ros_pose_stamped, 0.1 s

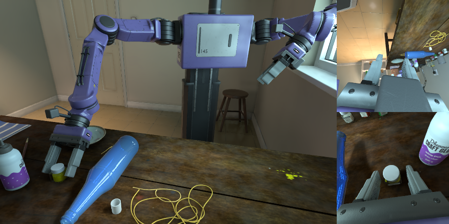R 632 -577 23, 71 -22 -67, -29 -96 0, 58. L 478 53 222, -2 -64 -77, 92 -32 25, 46. Camera 1078 -325 375, -92 9 -39, 10 100 0
right_pose: {position: {x: 0.6317, y: -0.5772, z: 0.0235}, orientation: {x: 0.903, y: -0.136, z: 0.404, w: 0.061}}
right_gripper: {position: 0.0580}
left_pose: {position: {x: 0.4780, y: 0.0526, z: 0.2217}, orientation: {x: 0.788, y: 0.512, z: -0.193, w: 0.281}}
left_gripper: {position: 0.0457}

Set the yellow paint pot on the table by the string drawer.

right_pose: {position: {x: 0.6318, y: -0.5774, z: 0.0232}, orientation: {x: 0.903, y: -0.136, z: 0.404, w: 0.061}}
right_gripper: {position: 0.0002}
